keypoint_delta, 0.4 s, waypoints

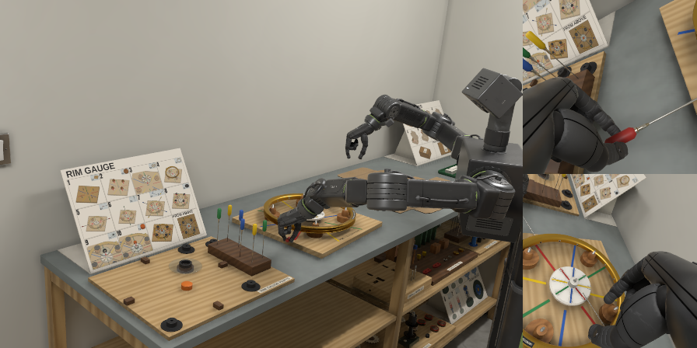R 359 535 1905, -2 99 -11, -100 -2 -5, 15, tips 12 20 104, 12 59 106, 5 36 62, -8 34 55, -18 33 50. L 127 718 1587, 2 99 12, 97 1 -26, 1, tips 13 -29 104, 14 -48 105, 6 -37 55, -8 -34 49, -17 -32 46. Base. Camera 787, 2 31 95, 100 -7 0

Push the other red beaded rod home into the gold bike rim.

R500500501495500499504500499t500499500i500499499m501499500r500501500l501500500 L501491503496501502505501500t501488496i501512495m500500500r500500500l500499500 B500500500
